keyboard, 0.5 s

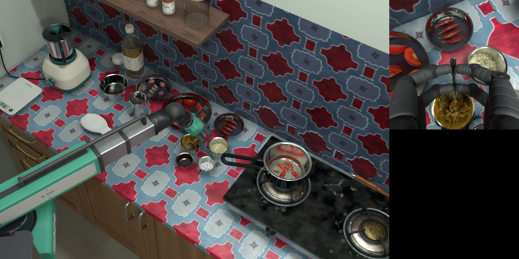R 40 1617 1301, 46 84 29, 52 1 -85, 3, tips 19 -10 131, 18 9 131, -18 9 130, -18 -8 131. Camera 2481, 0 78 63, 100 0 0

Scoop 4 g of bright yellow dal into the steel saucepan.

> d3 f1 w2 x3
